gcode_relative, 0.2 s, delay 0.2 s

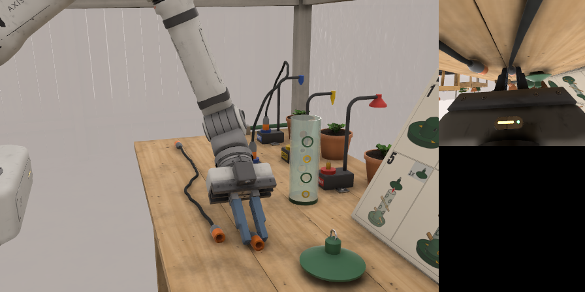R 533 -239 17, -6 -76 -64, 100 -7 -1, 17. Camera 290 -805 344, 30 91 -28, 95 -32 -2

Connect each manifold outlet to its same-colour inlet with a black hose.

G91 G1 X8.9 Y36.6 Z19.5 A2.3 B-8.6 C-4.0 S0.2
